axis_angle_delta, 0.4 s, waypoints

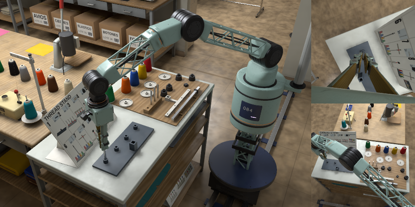R 936 -493 130, 0 0 -100, -47 -88 0, 8. Camera 1784 256 1155, -71 -40 -58, -48 88 0

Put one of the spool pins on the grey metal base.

position: 0.0 0.0 -0.6; rotation: -0.47 -0.88 0.02 0.1; gripper: 0.0
